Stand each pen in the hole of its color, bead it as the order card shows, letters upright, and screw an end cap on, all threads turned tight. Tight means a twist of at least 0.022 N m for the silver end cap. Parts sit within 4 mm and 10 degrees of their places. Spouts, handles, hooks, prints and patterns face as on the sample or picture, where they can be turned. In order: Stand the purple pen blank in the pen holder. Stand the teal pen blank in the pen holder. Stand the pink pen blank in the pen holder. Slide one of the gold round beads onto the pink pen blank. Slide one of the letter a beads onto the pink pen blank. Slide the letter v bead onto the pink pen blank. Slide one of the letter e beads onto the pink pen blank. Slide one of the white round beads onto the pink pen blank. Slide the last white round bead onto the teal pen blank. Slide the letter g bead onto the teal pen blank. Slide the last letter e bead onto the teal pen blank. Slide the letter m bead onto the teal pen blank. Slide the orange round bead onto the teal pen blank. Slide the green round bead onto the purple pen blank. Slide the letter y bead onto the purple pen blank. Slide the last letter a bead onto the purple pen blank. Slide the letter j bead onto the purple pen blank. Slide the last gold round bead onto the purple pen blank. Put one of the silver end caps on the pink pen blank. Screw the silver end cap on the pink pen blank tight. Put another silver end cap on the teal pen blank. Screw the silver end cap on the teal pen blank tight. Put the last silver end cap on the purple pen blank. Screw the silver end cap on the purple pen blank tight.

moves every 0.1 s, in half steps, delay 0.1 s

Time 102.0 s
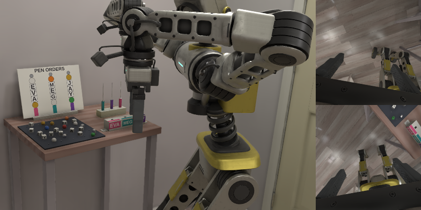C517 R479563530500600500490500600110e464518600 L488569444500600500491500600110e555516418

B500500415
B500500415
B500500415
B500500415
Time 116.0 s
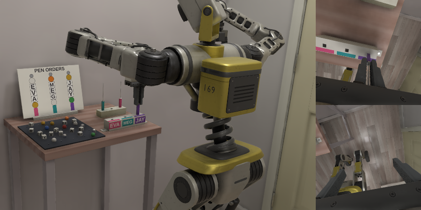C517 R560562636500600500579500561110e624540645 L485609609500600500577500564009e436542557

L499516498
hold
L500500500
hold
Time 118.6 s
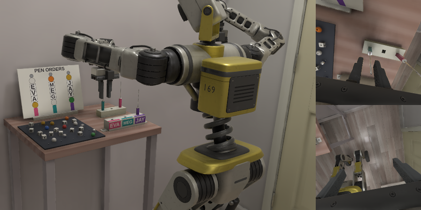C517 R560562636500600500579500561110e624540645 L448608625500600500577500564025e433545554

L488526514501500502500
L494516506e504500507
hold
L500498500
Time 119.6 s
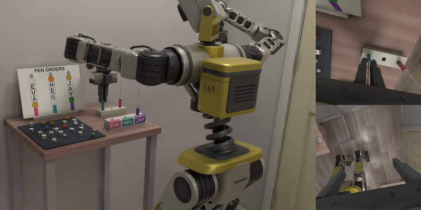C517 R560562636500600500579500561110e624540645 L446612627499600500577501564009e435547557

L503450497
L520440479
L540448455
L557468437
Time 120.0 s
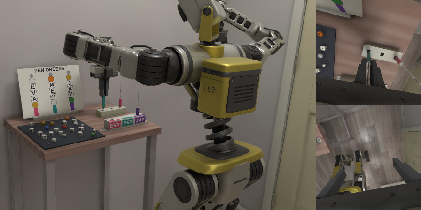C517 R560563636500600500579500561110e624540645 L448604625499600500577501564009e434543555

L569490427e480484458
L576500423499500498500e484486463
L575502425e488488470
L561502436
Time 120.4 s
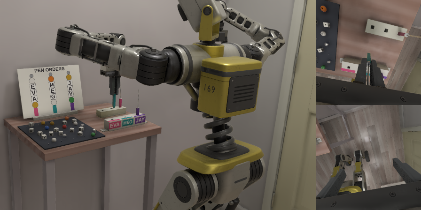C517 R560562636500600500579500561110e624540645 L461600611499600501577500564009e430539546

L547504451
L530504469
L515502482
L506502494
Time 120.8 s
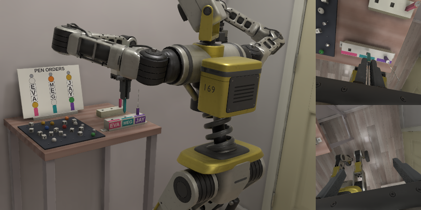C517 R560563636500600500579500561110e624540645 L472600600499600501577500564009e428538543

hold
hold
L500500500
L500502500
L500512500
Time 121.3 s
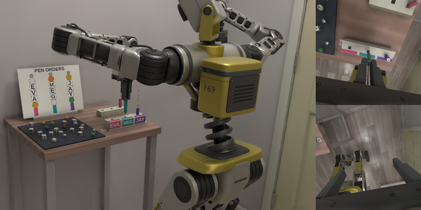C517 R560563636500600500579500561110e624540645 L473600599500600500577500564009e428538543

L501522497
L501526497
L500526500
L501526502
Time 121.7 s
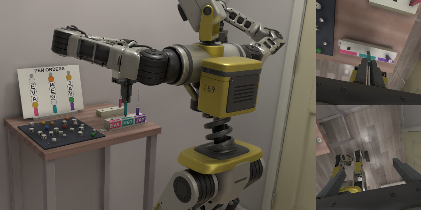C517 R560562636500600500579500561110e624540645 L473604599500600500577500564009e428540543

L498528501
L500530500
L500526500
L500516500
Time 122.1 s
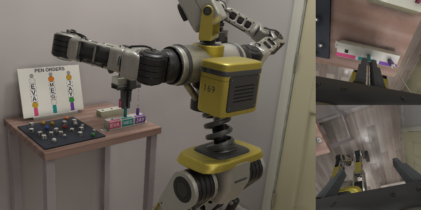C517 R560563636500600500579500561110e624540645 L473610599500600500577500564009e428543544

hold
hold
hold
L500500500500500500516
hold
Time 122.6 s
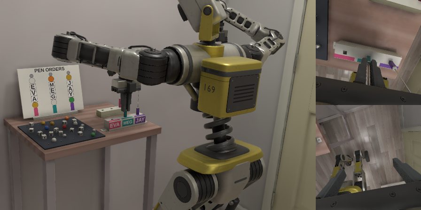C517 R560563636500600500579500561110e624540645 L473612599500600500577500564009e428544544

hold
hold
L492496513
L480488534
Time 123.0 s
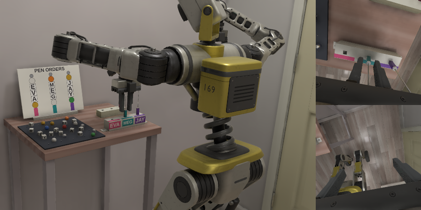C517 R560563636500600500579500561110e624540645 L473612599500600500577500564025e428544544

L476484561e514490529
L482484586e528490554
L487484603e540496571
R500500500 L494486609e548502575
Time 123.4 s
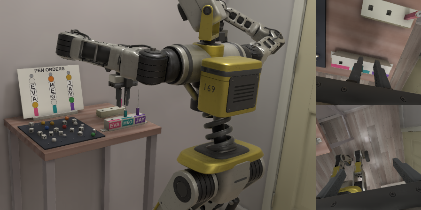C517 R560563636500600500579500561110e624540645 L468609611500600500577500564025e431543550

L494488599
L495492582
L498494558
L500496532
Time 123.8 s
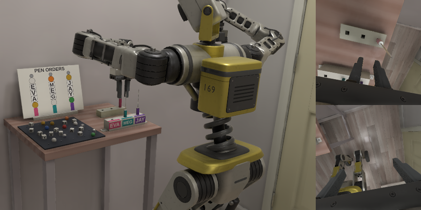C517 R560562636500600500579500561110e624540645 L467607632500600500577500564025e441544565

L499498515
hold
hold
hold
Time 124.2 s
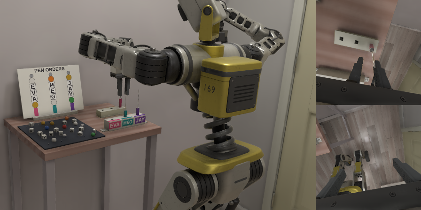C517 R560563636500600500579500561110e624540645 L467606636500600500577500564025e444544568

L492512513
L483524526
L481530527
L485526520
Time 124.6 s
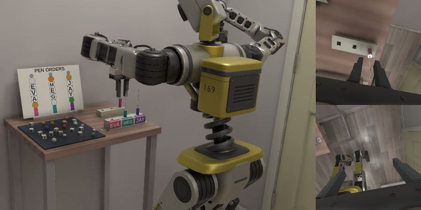C517 R560563636500600500579500561110e624540645 L465609640500600500577500564025e446546570

L492516509
hold
hold
L500500500500500500475
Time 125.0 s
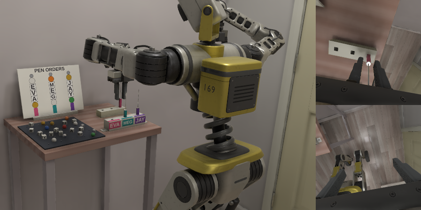C517 R560562636500600500579500561110e624540645 L463612641500600500577500564025e448549572

hold
hold
hold
L500496500
L500472500
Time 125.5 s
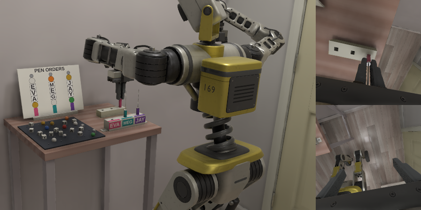C517 R560562636500600500579500561110e624540645 L463612642500600500577500564009e448549572

L503446495
L509440470e479458475
L516450438
L503470411
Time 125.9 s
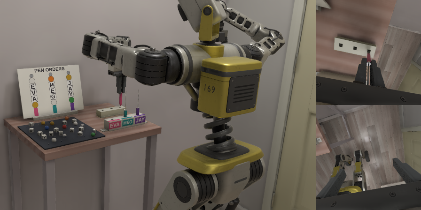C517 R560563636500600500579500561110e624540645 L464604639500600500577500564009e446544569

L489490394
L481500389
L480502387
L480500387e456492403
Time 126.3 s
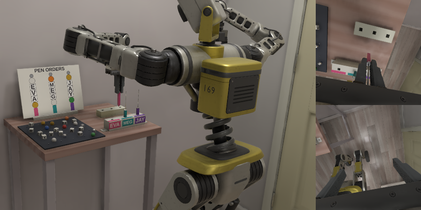C517 R560562636500600500579500561110e624540646 L463600618500600501577500564009e433540553

L481500390
L490502404
L498504423
L505504452
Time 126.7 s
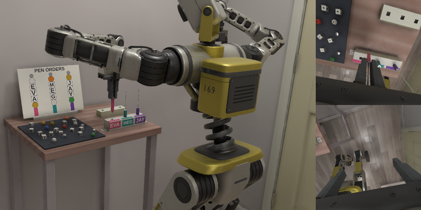C517 R560562636500600500579500561110e624540646 L460600596500600501577500564009e425539533

L507502477
L506502492
hold
hold
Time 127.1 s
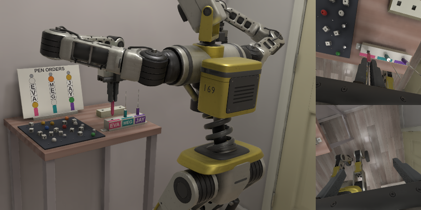C517 R560563636500600500579500561110e624540646 L461600589500600500577500564009e424540527

hold
L500512500
L500524500
L500528500
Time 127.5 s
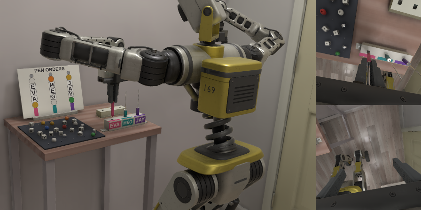C517 R560562636500600500579500561110e624540646 L461602589500600500577500564009e424540527

L500526500
L500526500
L500528500
L500528500
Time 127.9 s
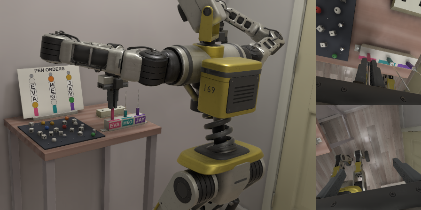C517 R560562636500600500579500561110e624540646 L461608589500600500577500564009e423543528

L500526500
L500516500
hold
hold
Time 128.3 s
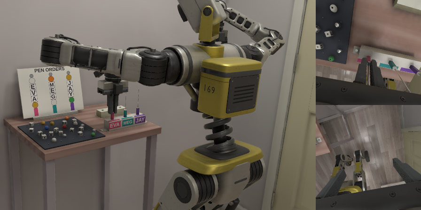C517 R560562636500600500579500561110e624540646 L461612589500600500577500564009e423546528

hold
L500500500500500500516
hold
hold
hold
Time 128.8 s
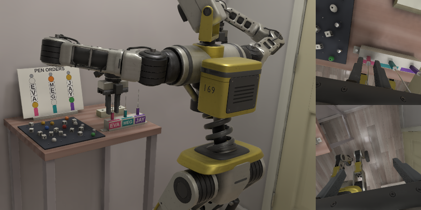C517 R560562636500600500579500561110e624540646 L461612589500600500577500564025e423546528

L489496510
L470490524e502488508
L444490527
L414496513
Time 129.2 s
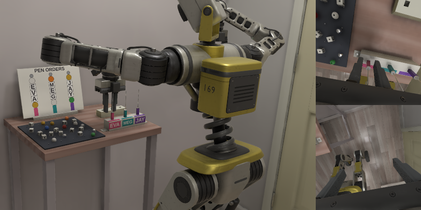C517 R560562636500600500579500561110e624540646 L456611592500600500577500564025e423545529

L396502496
L392506485
L393508482
L391508483
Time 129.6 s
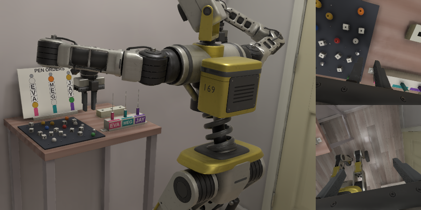C517 R560563636500600500579500561110e624540645 L435612591500600500577500564025e422546522

L392514485e499506477
L394526486e499508492
L408532488e499510504
L426534493
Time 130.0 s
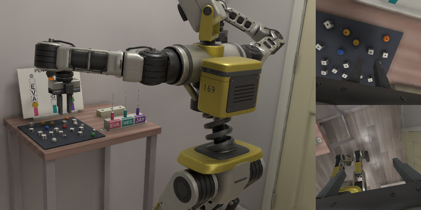C517 R560563636500600500579500561110e624540645 L412616588500600500577500564025e422548518

L449526498
L473518500
L488508502
hold
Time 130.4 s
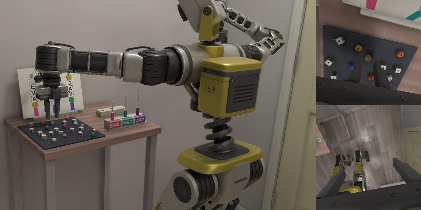C517 R560562636500600500579500561110e624540645 L403621587500600500577500564025e422550519

hold
hold
L500512500
L500524500
L500530500
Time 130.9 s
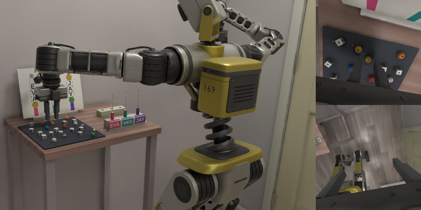C517 R560562636500600500579500561110e624540645 L402623587500600500577500564025e422551520

L500524500
L500514500
hold
L500500500
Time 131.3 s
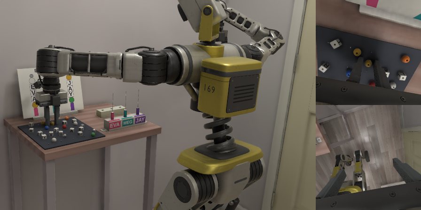C517 R560562636500600500579500561110e624540645 L402627587500600500577500564025e422553520

L500500500500500500475
hold
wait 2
L500496500
L504474501
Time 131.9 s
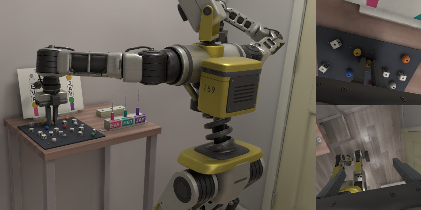C517 R560563636500600500579500561110e624540645 L402627587500600500577500564014e422553520

L513448500
L538432500
L566428502e501464483
L583430502
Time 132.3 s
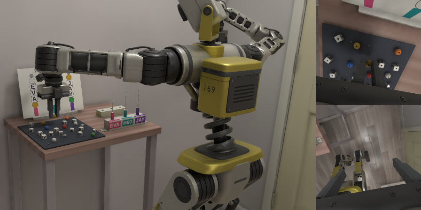C517 R560563636500600500579500561110e624540645 L406617587500600500577500564014e422550518

L589434503
L591436502
L591436502
L591438502
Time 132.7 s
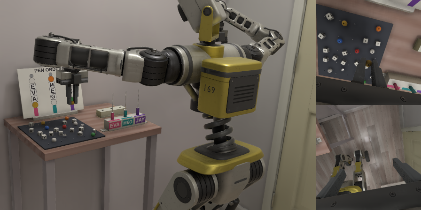C517 R560562636500600500579500561110e624540646 L424603588499600500577500564014e422543516

L592440504
L596448504
L598456504e508466531
L587472503
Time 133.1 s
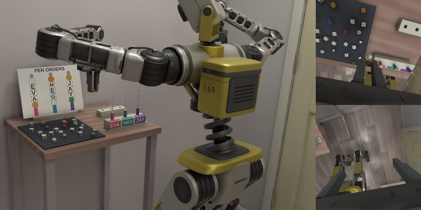C517 R560562636500600500579500561110e624540646 L444590589499600500577500564014e423538520

L572486502
L547496502
L523498501
L508500499
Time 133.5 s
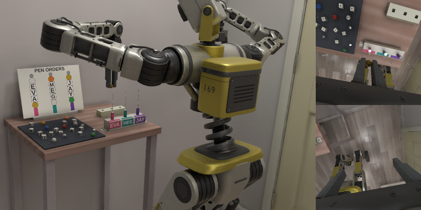C517 R560563636500600500579500561110e624540646 L460586589499600500577501564014e425533526

hold
hold
hold
L500514500
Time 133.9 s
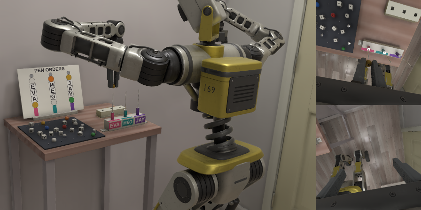C517 R560563636500600500579500561110e624540646 L461586589500600500577500564014e425533526

L500528500
L500530500
L500524500
hold
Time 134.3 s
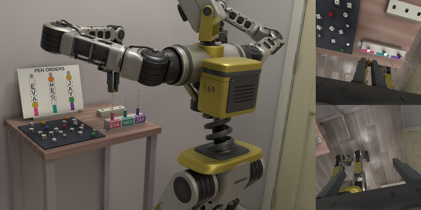C517 R560563636500600500579500561110e624540645 L461591589500600500577500564014e425535527

hold
hold
L500524500
L500550500
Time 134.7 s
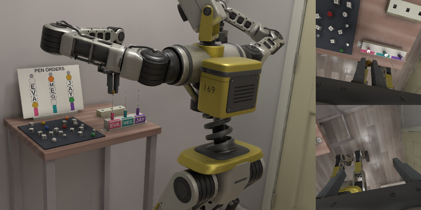C517 R560562636500600500579500561110e624540645 L461592589500600500577500564014e424536527

L500568500
L500572500e495526504
L500558500
L500538500
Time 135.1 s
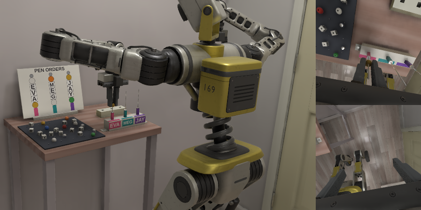C517 R560562636500600500579500561110e624540645 L461606589500600500577500564014e424541528

L500518500
hold
L500500500
hold
L500500500500500500511
